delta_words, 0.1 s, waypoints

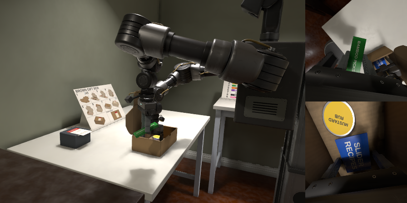R 12 461 1100, 0 100 0, 90 0 -43, 94. L -19 293 895, 1 100 0, -33 0 94, 38. Base. Camera 476, 1 19 98, 100 -4 0

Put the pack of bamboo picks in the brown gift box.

R up 20 tipaway 0 L right 0 close 38 B500500500
